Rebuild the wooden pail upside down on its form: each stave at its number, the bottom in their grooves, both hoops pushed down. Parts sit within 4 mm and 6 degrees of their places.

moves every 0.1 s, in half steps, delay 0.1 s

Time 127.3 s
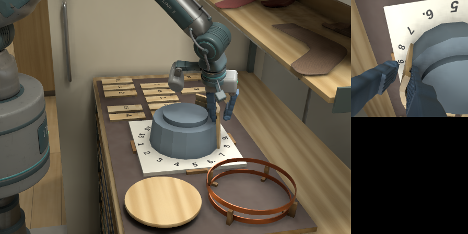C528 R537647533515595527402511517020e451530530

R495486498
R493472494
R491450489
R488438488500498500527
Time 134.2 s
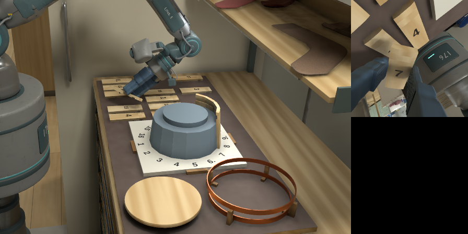C528 R467655587424563482462436433037e456544576

R499498498498500501500
hold
hold
R489492479492512501500
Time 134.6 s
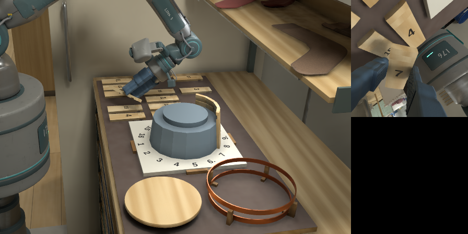C528 R467655587424562482462435435037e457544575

R481486460482526503500
R480482448477534503500
R481482449476534506500
R483484453476532506500
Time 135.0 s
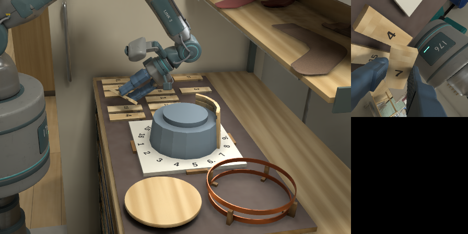C528 R464653579420559489453427450037e457541570

R485486454476532506500
R488484455476532506500
R489484457476532506500
R490486461476534506500
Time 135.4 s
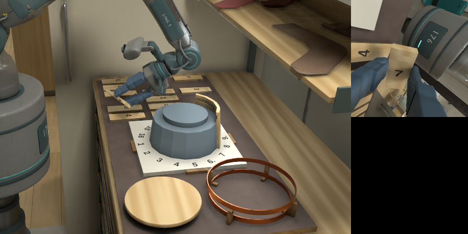C528 R461650570416555499447419475037e458539561

R490486461477534507500
R493486462479532507500
R493488462479532507500
R496488465476532506500
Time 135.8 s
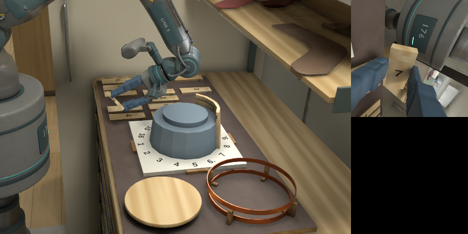C528 R460648562415551510448414500037e458538552

R498488464477534507500
R499488466477534507500
R499488466480534509500
R501488467479532507500
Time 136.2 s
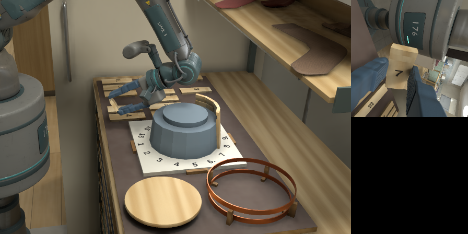C528 R460646555416550523456414526037e458537543

R504488468478532509500
R506490467478534509500
R507490469478534509500
R508490468480534509500
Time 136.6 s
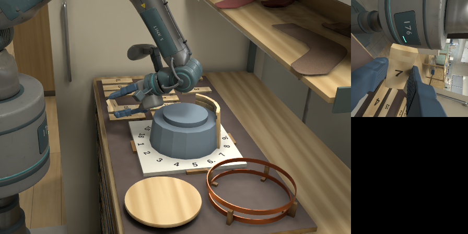C528 R461644548420549535471417548037e457536534

R509490470480534510500
R511490469480534510500
R514492470480534510500
R515492470480534510500
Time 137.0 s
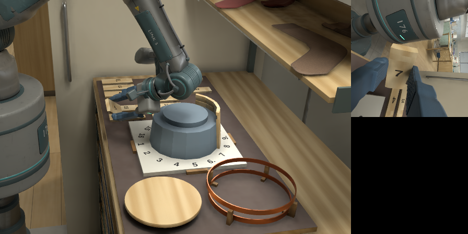C528 R463642541426549547490424564037e455535525

R515492470479534513500
R518492471479534513500
R521492472481532512500
R522492469484532513500
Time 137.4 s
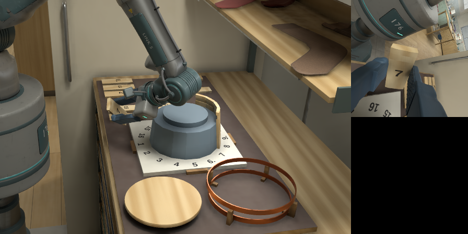C528 R467641535435550557513434574037e452535518

R524494470484534513500
R528494469482536514500
R531494470482534514500
R533494469485534515500
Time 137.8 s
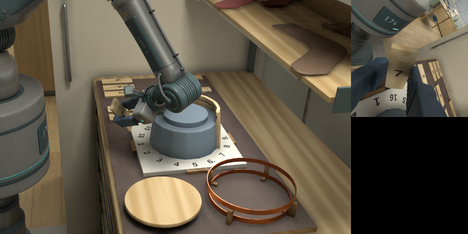C528 R473640528445551566538445574037e451536511

R535496470485534515500
R539498469485536517500
R541498470485534517500
R545498468485534517500
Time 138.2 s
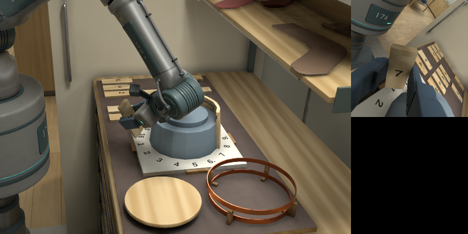C528 R481640522455552573561458567037e449538506

R550498470487534516500
R554502469487536516500
R559504469490536517500
R565504468490536517500
